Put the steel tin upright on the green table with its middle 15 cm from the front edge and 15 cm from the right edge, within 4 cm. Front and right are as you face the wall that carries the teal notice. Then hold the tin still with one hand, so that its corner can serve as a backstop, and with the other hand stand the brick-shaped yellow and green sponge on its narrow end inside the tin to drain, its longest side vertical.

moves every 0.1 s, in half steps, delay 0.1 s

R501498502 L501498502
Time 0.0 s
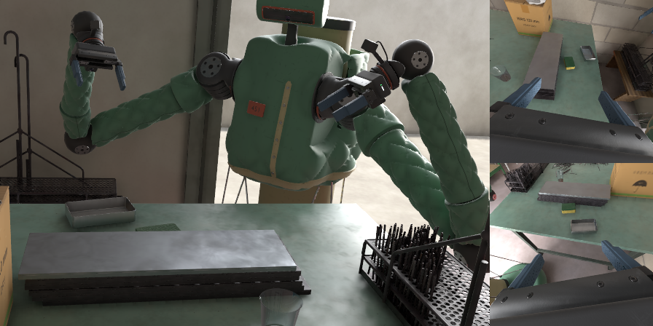C518 R412579625538562432419488443110e369648729 L552566551420558484485507599110e658642561

E496490
E485465
E472432
E460403
E456392
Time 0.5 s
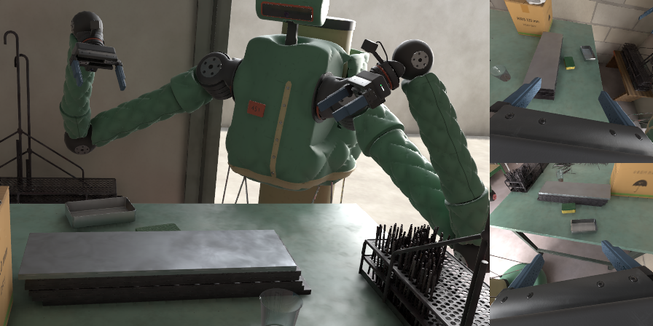C518 R412579625538563432419488443110e369648729 L552566551420558484485507599110e658642561

E459401
E470429
hold
hold
hold
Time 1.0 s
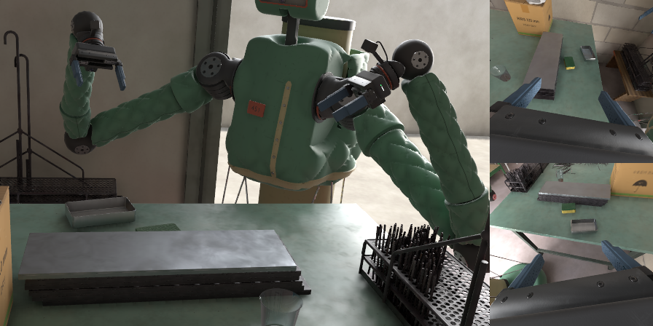C518 R412579625538563432419488443110e369648729 L552566551420558484485507599110e658642561

hold
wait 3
E505510
E515535
E529568
E540596
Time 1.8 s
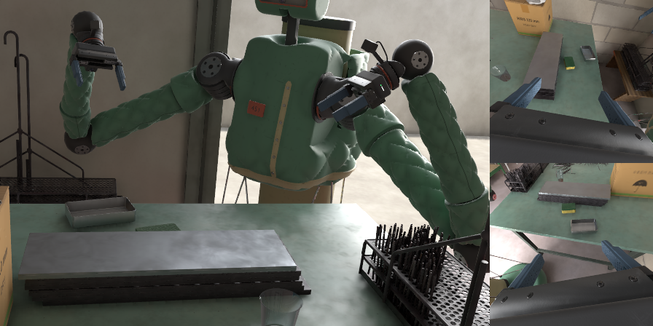C518 R412579625538563432419488443110e369648729 L552566551420558484485507599110e658642561

E545608
E541599
E529571
hold
hold
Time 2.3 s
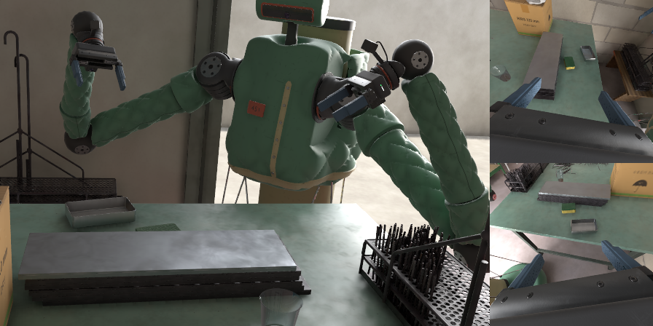C518 R412579625538563432419488443110e369648729 L552566551420558484485507599110e658642561

hold
hold
hold
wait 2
R501494502 L501492502
R501482502e501486498 L501482502e498486499
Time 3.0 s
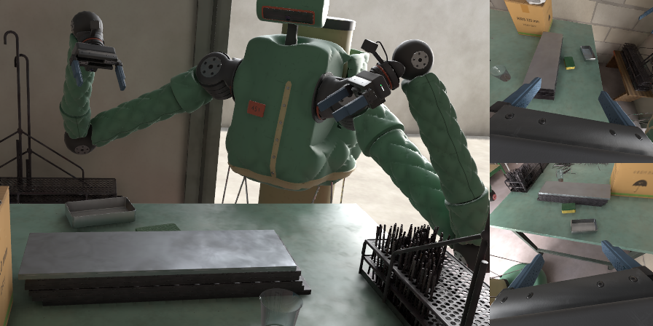C518 R412579625538563432419488443110e369648729 L552566551420558484485507599110e658642561

R501466502e501472498 L501468502e498472501
R501454504e501460498 L501454504e498460501
R501448504e498454494 L501446504e499450496
R501444502e496450493 L501442502e498448494
R501450502e499456496 L501450502e498456499
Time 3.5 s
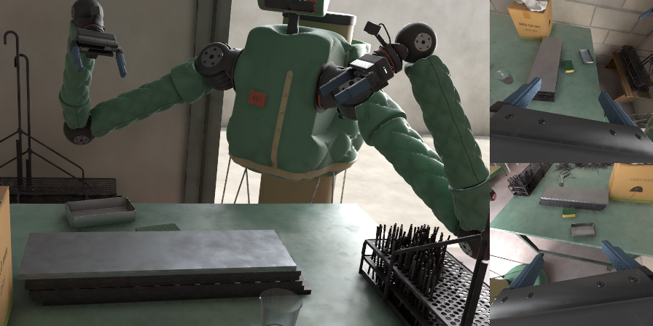C518 R412568625538562432419488443110e369639728 L552555552420558484485507599110e659633560

R501456502e501460498 L501456502e498460501
R501456502e501460498 L502456501e498462501
R501458502e501462498 L502456501e498462501
R501454502e501460498 L501454502e498460499
R501454502e501458498 L501454504e498458499
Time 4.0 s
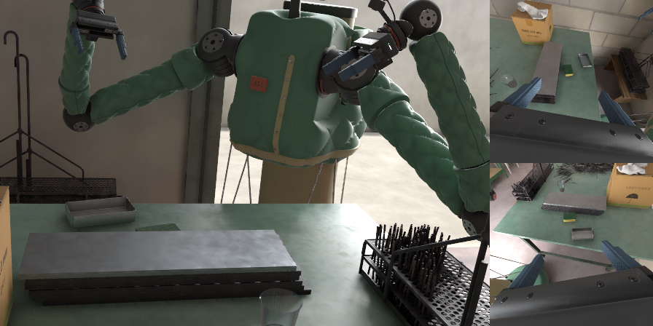C518 R412557625538563432419488443110e368627728 L552543551420558484485506599110e659621560

R501460504e504464499 L501460504e496466501
R501468504e507472502 L501468502e495474506
R501484502e507486502 L501484502e495488506
hold
hold
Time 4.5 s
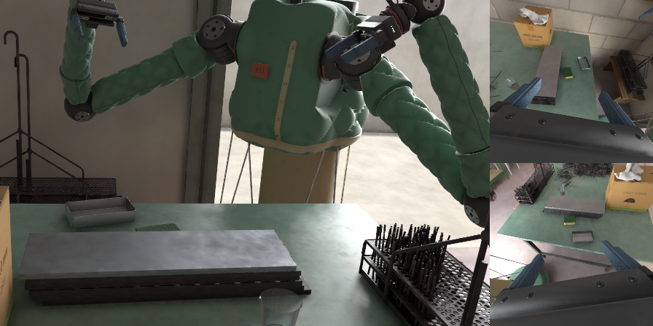C518 R412549625538563432419488443110e369618729 L552536551420558484485507599110e658612561

hold
hold
R501504496
R498516486502500501500 L501496504
R496536468504502501500
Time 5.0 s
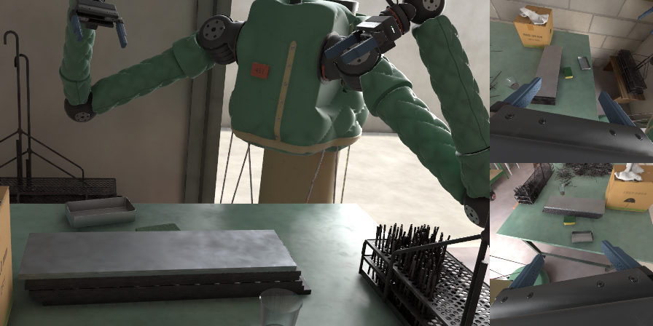C518 R412551624538563432419488443110e369619729 L552536551420558484485507599110e658612561

R495552449506504500500
R493566437509504501500e513524475
R491576430511504501500e517528468
R491580428511504501500e517528468
R491580430511506501491e517526466
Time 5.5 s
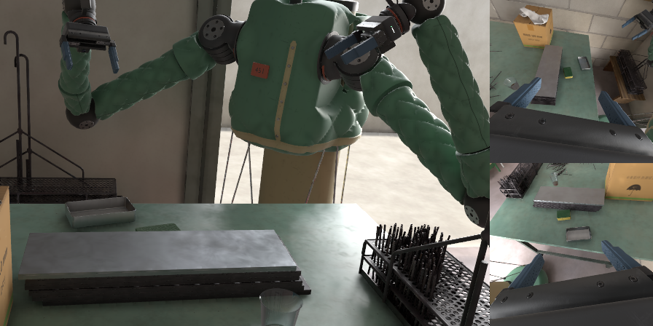C518 R410568607536568436417492445110e372623724 L552536551420558484485506599110e658612561

R491580430509506503500e516524464
R490580426509506503476e519524459
R492580425511506501500
R490580426511506501486
R490578428509504503500
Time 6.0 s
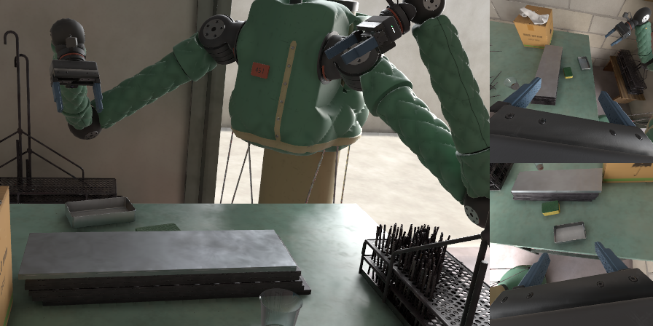C518 R407590587532575442414497448076e377630715 L552536551420558484485507599110e658612561

R490578428509504503485e522522449
R492580427509506501500
R495582428509506501488
R501578435505504503500
R509578441502504501500e531528459
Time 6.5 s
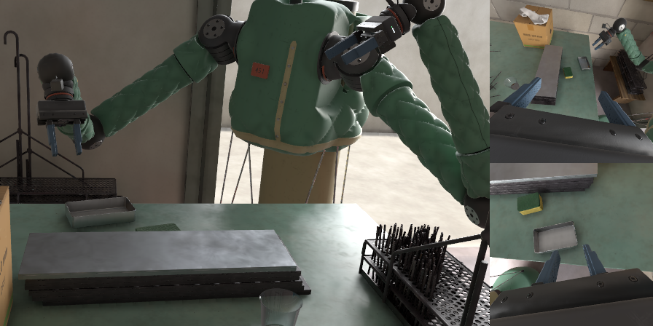C518 R405613567528581448413500452045e382634703 L552536551420558484485506599110e658612561

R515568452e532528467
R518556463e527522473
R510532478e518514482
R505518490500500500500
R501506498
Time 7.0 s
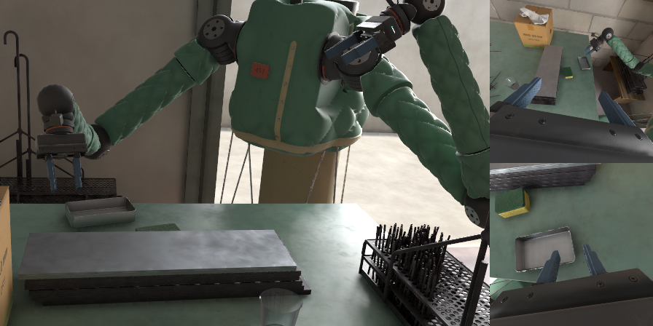C518 R409628556528581448412500453045e388640697 L552536551420558484485506599110e658612561

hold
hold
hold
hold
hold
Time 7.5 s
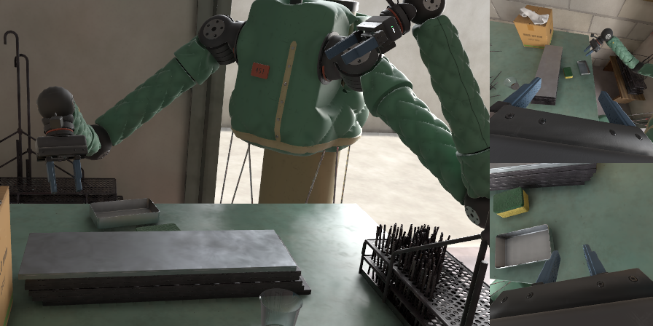C518 R409629556528581449412500453045e389641696 L553536551420558484485506599110e659612561

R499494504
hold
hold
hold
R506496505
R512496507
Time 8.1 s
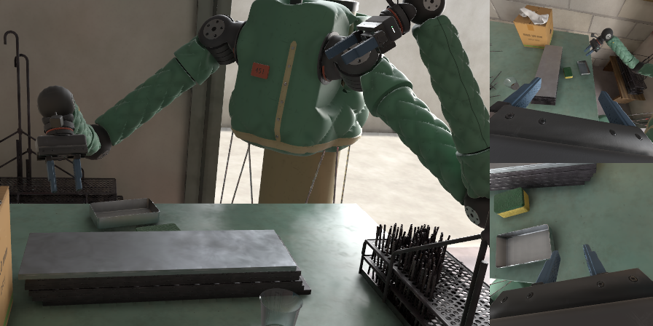C518 R409629556528581449412500453045e389641697 L552536551420558484485506599110e658612561

R526496509
R539496511500502500500
R547500511
R548504506500502500500
R539514498
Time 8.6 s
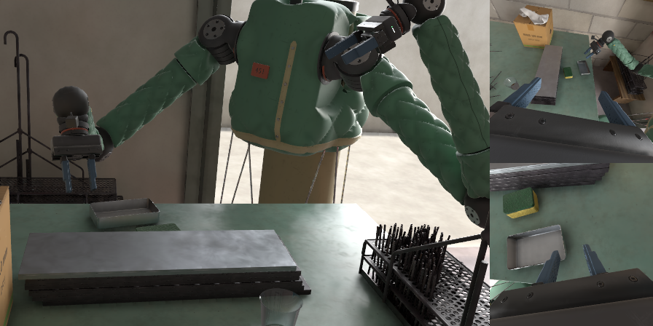C518 R418629558527581449411500454045e390642697 L553536551420558484485506599110e658612561

R533524490
R522534483e526520484
R514534479
R511528482
R507522488
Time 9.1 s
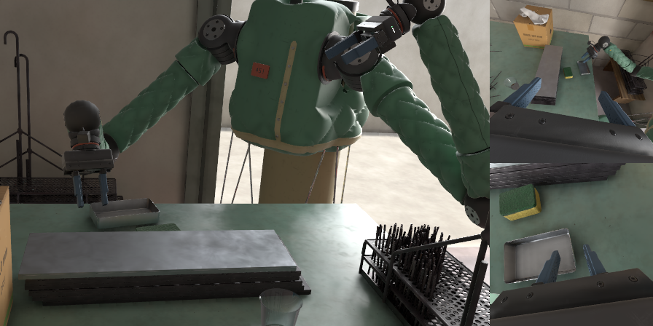C518 R425637554527581449411500454045e395647694 L552536551420558484485506599110e658612561

R504514493
R503506497
hold
hold
R499498502500500500460
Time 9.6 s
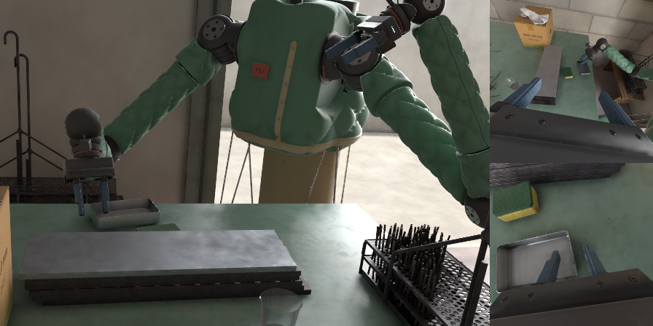C518 R426640552527581448411500454045e397648693 L552536551420558484485506599110e658612561

R499498502500500500460
R499498502500500500460
hold
hold
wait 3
R501488502
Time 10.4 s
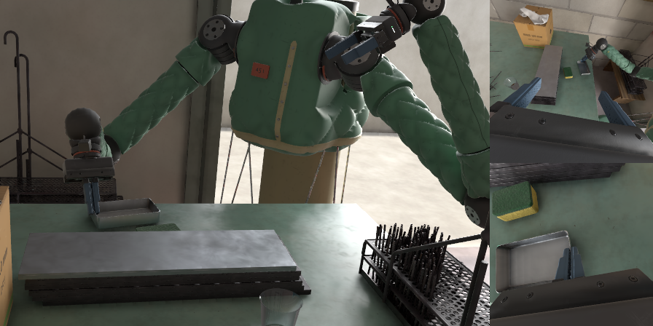C518 R426640552527582449411500454002e397648694 L552536551420558484485506599110e658612561

R503476503
R514458506498502501500
R532446509498506499500
R554442513499508498500e513502469
R574446517502510499500e522508464
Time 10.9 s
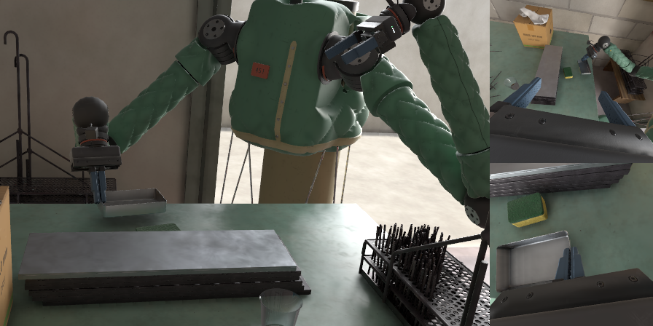C518 R431631553525581447410499457002e396646691 L552536551420558484485506599110e658612561

R590458521500512500500e531516465
R599472524500516500500e540522467
R607486528499516498500e548530471
R604492527499516498500e551530470
R608498526500518500500e558530465
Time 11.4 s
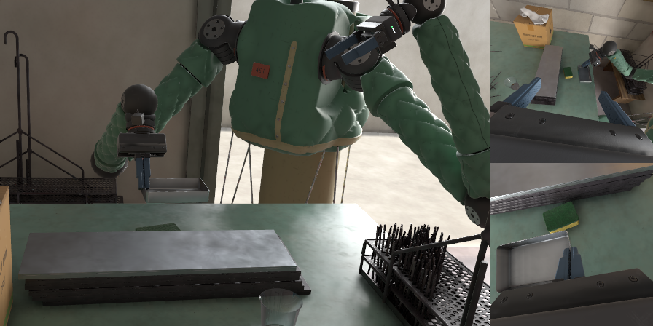C518 R457624559518581444405500469002e405651683 L553536551420558484485506599110e658612561

R608496526502518499500e538512461
R609496527501518498500e499480456
R604496527499516498500e472456448
R604498527499516498500e473446437
R609498527502516499500e482440422
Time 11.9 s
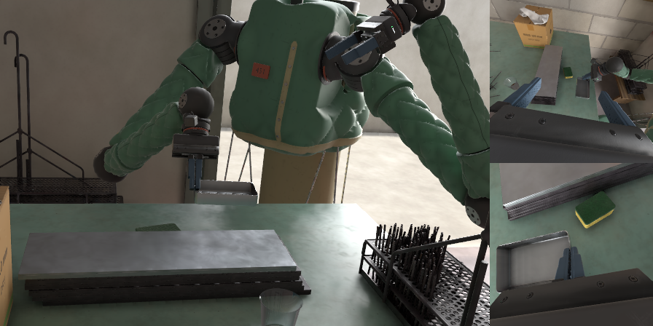C518 R486624565508581442401499485002e409650673 L552536551420558484485506599110e658612560

R609496528502516499500e493434408
R609498528499518498500e505430398
R606498526499518498500e516428395
R606496526501516498500e531424390
R607500528502516499500e543420387
